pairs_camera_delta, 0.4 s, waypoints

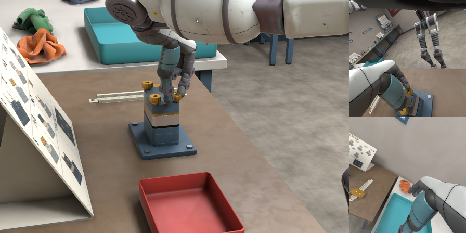R 55 -594 1699, -1 91 40, -99 4 -12, 119, tips 21 -14 152, 30 130 154, 6 130 155. L 1 -53 1240, -2 91 41, -57 33 -76, 10, tips 22 -35 153, 23 -79 155, 8 -54 93. Camera 585, 1 -92 -40

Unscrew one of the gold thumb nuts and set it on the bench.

R: position x=+0 y=+0 z=+0 rotation rx=-0.1 ry=+0.0 rz=+0.1 | L: position x=+0 y=-1 z=+1 rotation rx=-0.8 ry=+3.4 rz=+1.0 grip=-10 thumb thumb_x=+0 thumb_y=-13 thumb_z=-4 index index_x=+2 index_y=+13 index_z=-4 middle middle_x=+0 middle_y=+0 middle_z=-3
